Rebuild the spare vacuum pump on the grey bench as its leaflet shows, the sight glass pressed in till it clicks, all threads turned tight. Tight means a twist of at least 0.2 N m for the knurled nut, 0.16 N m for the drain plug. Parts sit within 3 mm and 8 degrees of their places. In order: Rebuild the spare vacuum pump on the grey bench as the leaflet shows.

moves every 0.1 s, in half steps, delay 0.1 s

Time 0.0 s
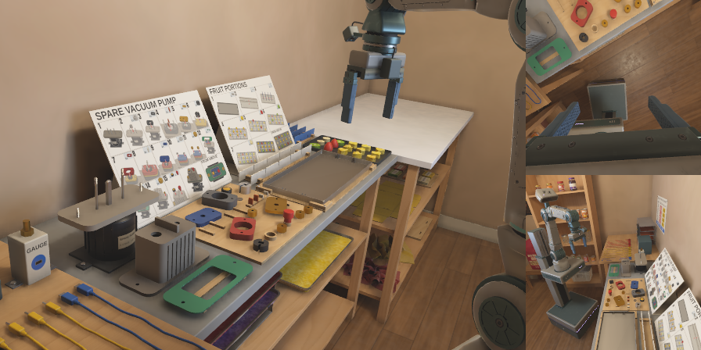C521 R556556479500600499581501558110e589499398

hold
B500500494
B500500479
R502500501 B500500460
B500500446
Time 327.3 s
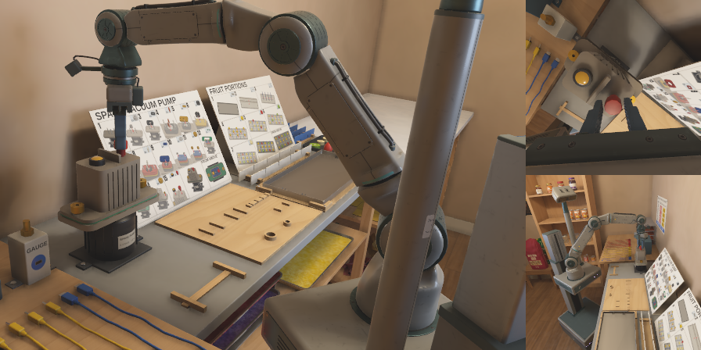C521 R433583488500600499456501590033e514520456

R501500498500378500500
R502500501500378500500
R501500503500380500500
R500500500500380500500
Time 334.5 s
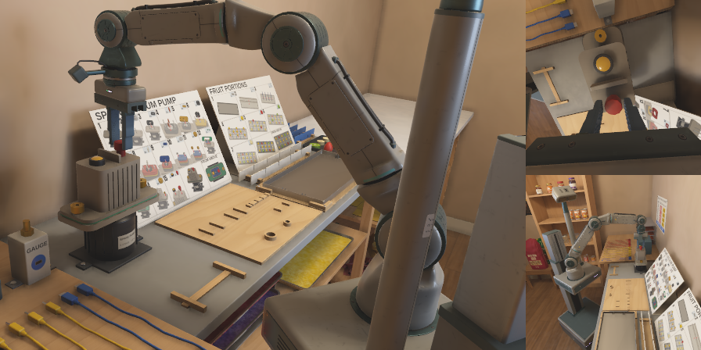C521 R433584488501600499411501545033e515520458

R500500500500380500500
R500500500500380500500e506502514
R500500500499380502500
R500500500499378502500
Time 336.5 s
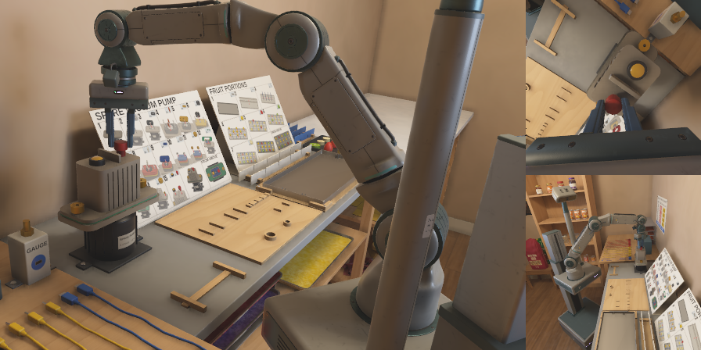C521 R433584488501600499400501504026e516520460

R500500500500620500500
R500500500500620500500
R500500500500620500500
R500500500500622500500
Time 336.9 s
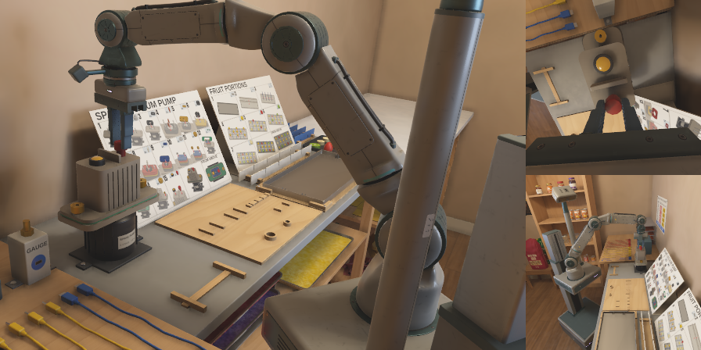C521 R433584488500600499438501578026e515520456

R500500500500622500500
R500500500500622500500
R500500500500620500500e490504475
R500500500500620500500
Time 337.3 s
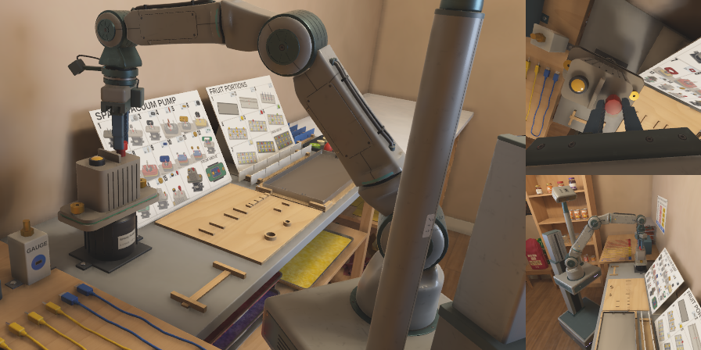C521 R433584488500600499510501600026e514520453

R500500500500622500500
R500502500500622500500
R502502501500620500500
R502502501500620500500
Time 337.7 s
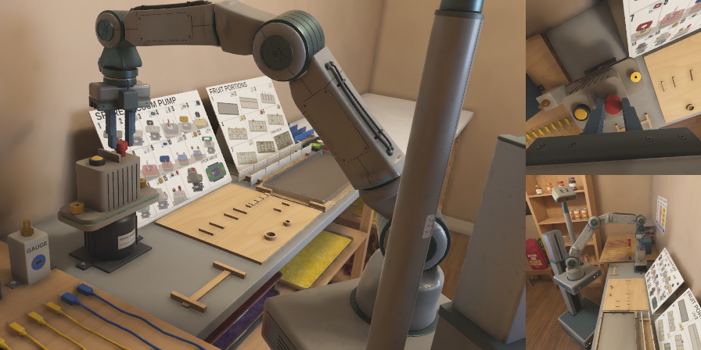C521 R433584488500600500582500557026e512521449

R502502501500622500500
R502500501500622500500e485508477
R502502501500622500500
R502502501500620500500
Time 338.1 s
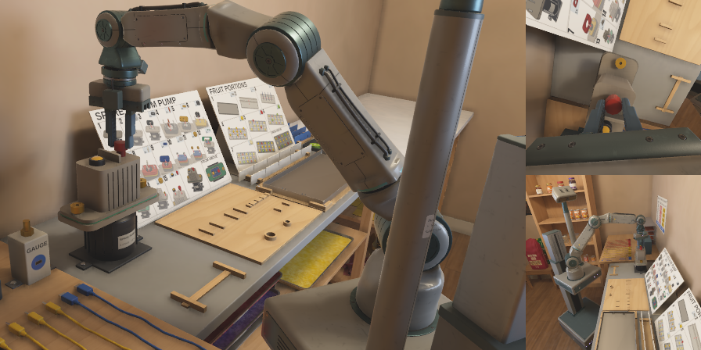C521 R433584488500600500593500464026e509522443

R502502501500620500500
R502502501500622500500
R502502501500622500500
R502502501500622500500e482516478
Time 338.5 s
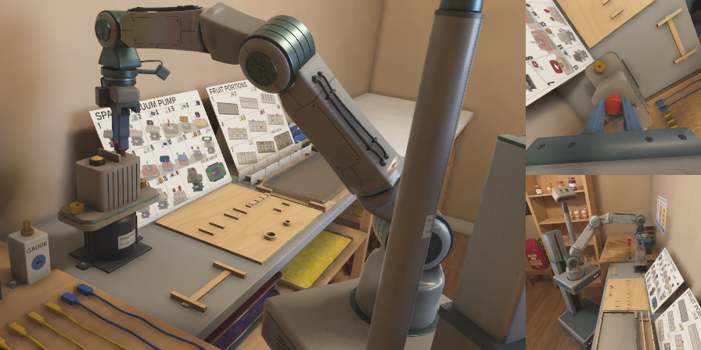C521 R433584488500600500532500405026e506524440

R502500501500596500500
R502500501500548500500
hold
hold
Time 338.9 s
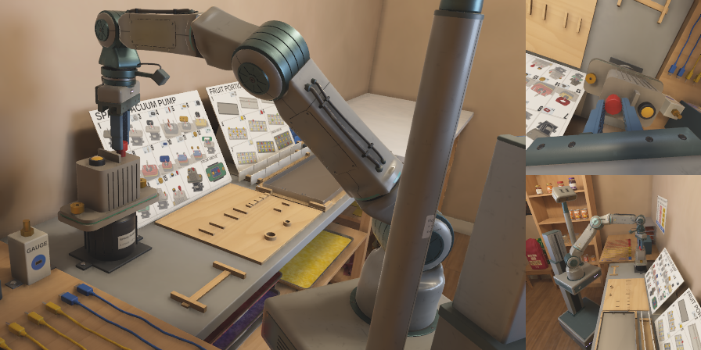C521 R433584488500600500490500401026e505526437

R502500501500500500510
R502500501500500500507
R500500500500492500500
R500500500500456500500
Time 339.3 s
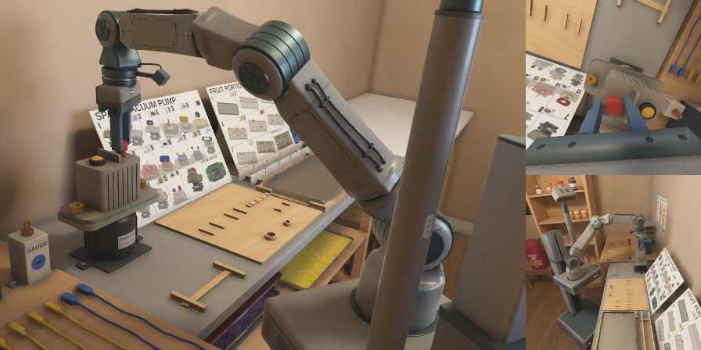C521 R433584488500600500491500400033e505526437

R500500500500416500500
R500498500500394500500
R500500500500388500500
R500500500500388500500
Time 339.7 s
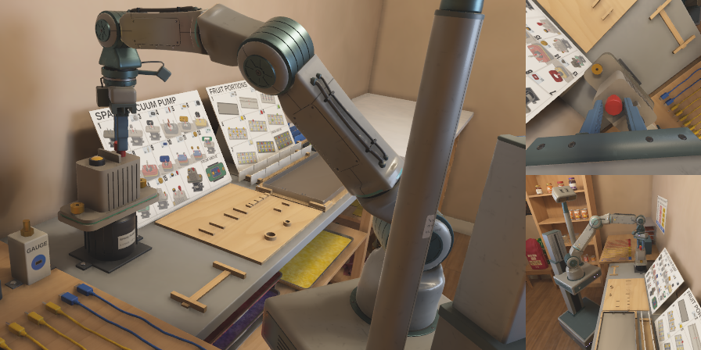C521 R433584488500600500556500417033e507524441

R502500501500388500500
R500500500500390500500
R500498500500390500500e507494512
R500498500500390500500
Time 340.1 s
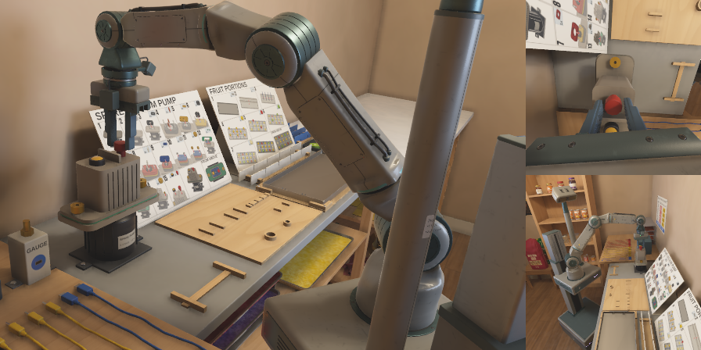C521 R433584488500600500598500482033e510522444

R500500500500388500500
R502500501500388500500
R502500501500388500500
R501500498500390500500
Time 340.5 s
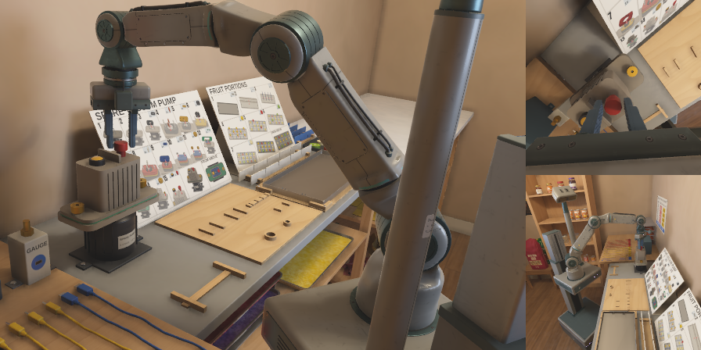C521 R433584488500600500581500559033e512521448

R500500500500390500500
R500500500500388500500
R500500500500388500500
R500500500500390500500
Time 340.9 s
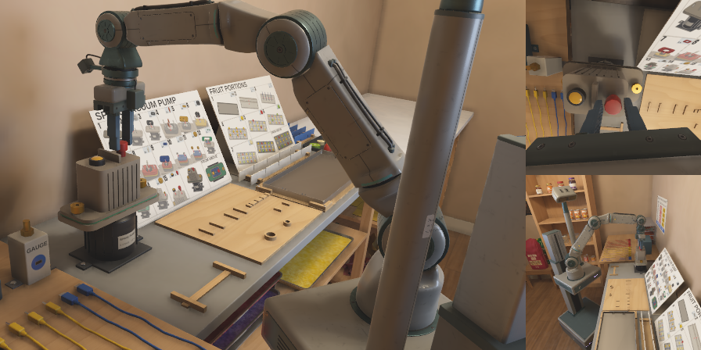C521 R433584488500600499514501599033e513520453

R500500500500390500500e503500513
R500498500500388500500
R500500500500388500500
R502500501500390500500
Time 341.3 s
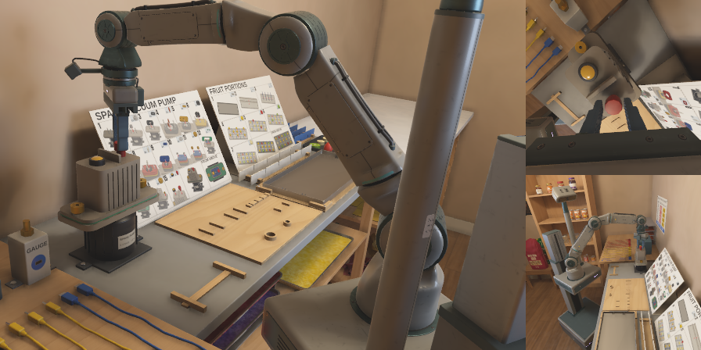C521 R433584488500600499439501579033e514520456

R502500501502396501500
R501498498502434501500
R500500500500474500500
R500500500
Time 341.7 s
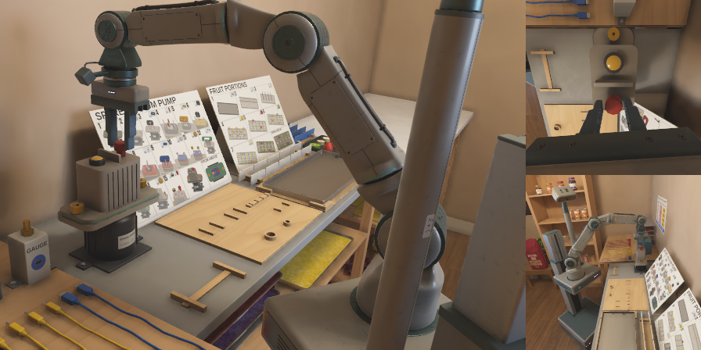C521 R433584488501600499409501541033e515520458

hold
R500498500500500500467
hold
hold
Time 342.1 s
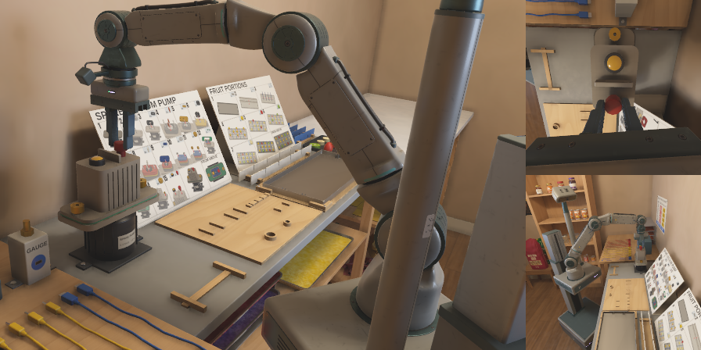C521 R433584488501600499408501540026e515520458

hold
R500500500500508500500
R500500500500544500500
R500500500500584500500
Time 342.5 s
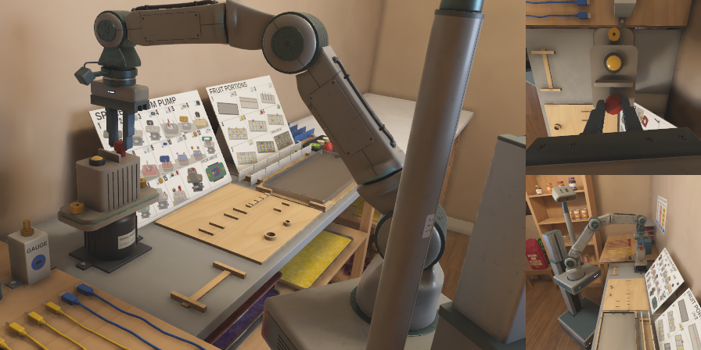C521 R433584488501600499414501551026e515520458

R500500500500606500500
R500500500500610500500
R500500500500610500500
R502500501500610500500e492500476
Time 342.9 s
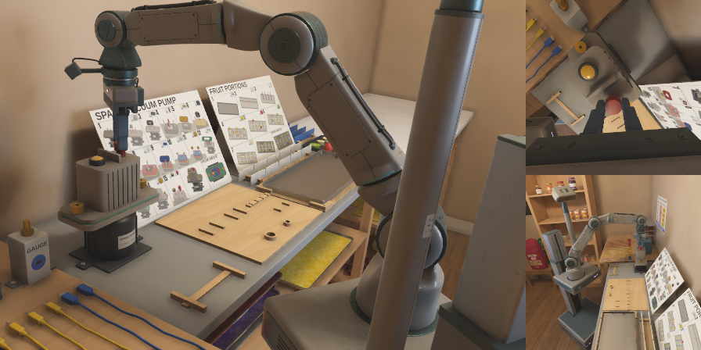C521 R433584488500600499465501594026e514520456

R502500501500610500500
R502500501500610500500
R502500501500610500500
R502500501501610498500
